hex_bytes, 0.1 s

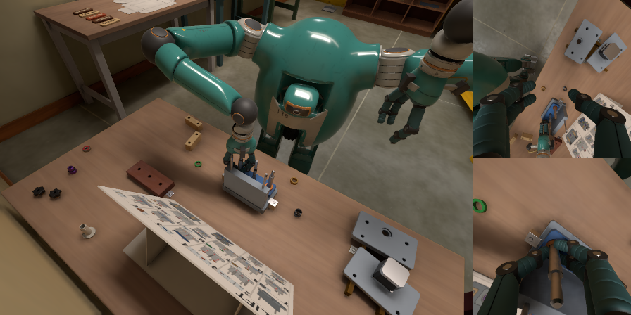R 43 610 486, 1 100 0, 100 -1 9, 3, tips 0 -11 144, 12 10 143, -12 9 143. L 389 349 415, 0 100 1, -14 1 -99, 50, tips 0 34 146, 12 -33 147, -12 -33 146. Base. Camera 682, 4 75 66, 100 -6 0

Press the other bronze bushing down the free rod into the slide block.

8048037D7800800800FFF8007BF8158008278028008278028008008008008008009B4800800800800800800800800800800800800
